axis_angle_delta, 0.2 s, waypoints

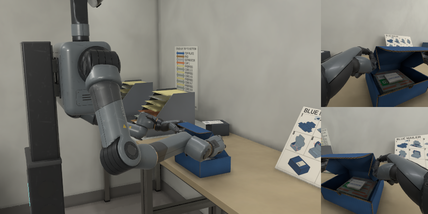R 534 -105 912, 26 74 -61, 92 0 39, 0, tips 35 79 92, 30 110 120, 6 40 65, -13 38 59. L 534 110 912, 28 -73 -62, -92 -2 -39, 0, tips 35 -79 91, 30 -110 120, 6 -40 64, -13 -38 60. Base. Camera -190 -1277 1344, 39 90 -18, 92 -40 -2

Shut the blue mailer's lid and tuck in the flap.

right position: -0.9 0.1 -1.8; rotation: -0.36 -0.93 -0.09 5.5; thumb: 0.1 -0.5 0.7; index: 0.0 0.0 0.0; middle: 0.0 0.0 0.1; ring: 0.0 0.0 0.0
left position: -0.9 -0.1 -1.8; rotation: 0.41 -0.91 0.09 5.7; thumb: 0.1 0.5 0.7; index: 0.0 0.0 0.0; middle: 0.0 0.0 0.0; ring: 0.0 0.0 0.0
base: 0.0 0.0 0.0
